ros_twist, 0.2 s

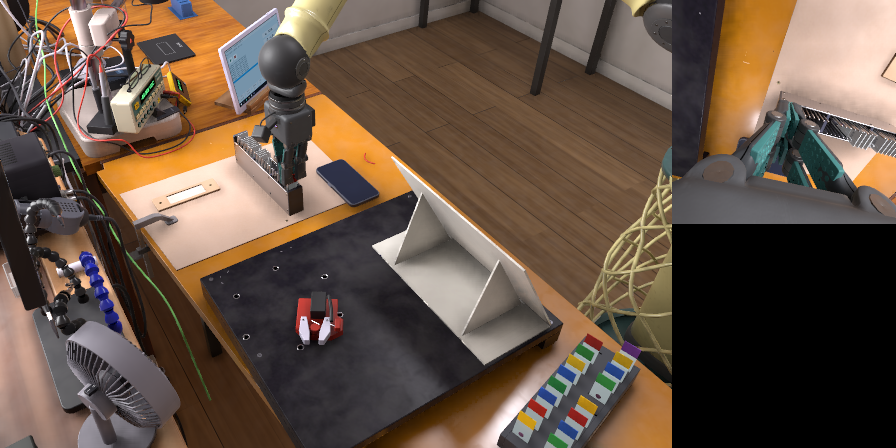R 633 -610 98, 0 0 -100, -5 -100 0, 0. Base. Camera 1157 195 824, -46 -59 -67, -78 62 -1

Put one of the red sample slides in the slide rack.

twist: {linear: {x: -0.001, y: -0.001, z: -0.002}, angular: {x: -0.02, y: 0.01, z: 0.00}}
gripper: {position: 0.000}
cmd_vel: {linear: {x: 0.000, y: 0.000}, angular: {z: 0.00}}
